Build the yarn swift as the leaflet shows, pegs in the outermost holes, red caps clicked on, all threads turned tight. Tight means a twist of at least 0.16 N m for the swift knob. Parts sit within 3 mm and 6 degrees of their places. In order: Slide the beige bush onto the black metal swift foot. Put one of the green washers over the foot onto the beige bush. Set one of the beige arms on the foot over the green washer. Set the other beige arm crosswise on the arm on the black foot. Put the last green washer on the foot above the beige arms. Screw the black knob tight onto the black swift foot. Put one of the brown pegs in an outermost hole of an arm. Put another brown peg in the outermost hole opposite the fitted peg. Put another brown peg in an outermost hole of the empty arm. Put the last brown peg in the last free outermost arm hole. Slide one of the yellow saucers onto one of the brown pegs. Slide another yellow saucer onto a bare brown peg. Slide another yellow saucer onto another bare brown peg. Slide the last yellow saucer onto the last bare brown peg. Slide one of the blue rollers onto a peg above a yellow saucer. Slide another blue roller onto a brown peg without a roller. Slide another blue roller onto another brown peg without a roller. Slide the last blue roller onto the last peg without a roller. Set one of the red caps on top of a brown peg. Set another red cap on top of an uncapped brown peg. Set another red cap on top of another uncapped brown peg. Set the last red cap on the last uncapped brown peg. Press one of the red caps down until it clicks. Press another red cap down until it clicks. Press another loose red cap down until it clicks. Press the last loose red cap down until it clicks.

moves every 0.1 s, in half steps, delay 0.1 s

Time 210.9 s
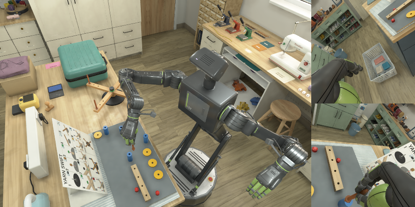C546 R467733414499600497461497408000t515538624i524551625m506555625r490541557l478542551e454700513 L617732351501600500586499552096t515512623i521394624m504394625r487393622l472396602e676733401

R469500607502522499500e515502603
R469500607500520500500e525502607
R471500606501520502500
R472500608501522502500
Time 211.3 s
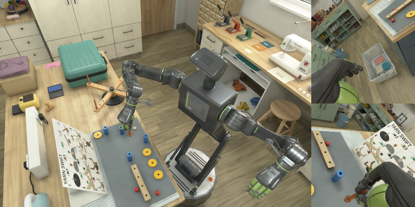C546 R461734437499600497446497416000t515539624i524551625m507555625r490542556l478542551e459701536 L617732351501600500586499552096t515512623i521394624m504394625r487393622l472396602e676734401

R473498605500522500500
R473500605500522500500
R474500607502522499500
R476500608502520499500
